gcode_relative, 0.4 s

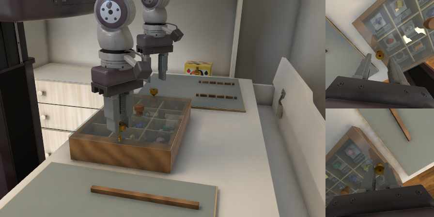R 313 -206 101, 0 0 -100, -48 -88 0, 24. L 315 90 122, 0 1 -100, -72 -70 -1, 42. Base. Camera 519 -747 361, -19 91 -37, 98 22 2

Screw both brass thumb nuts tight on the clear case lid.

T1 G91 G1 X-0.3 Y-0.1 Z-3.0 A0.2 B0.1 C0.0 S0.0
T2 G91 G1 X-0.9 Y0.0 Z-9.4
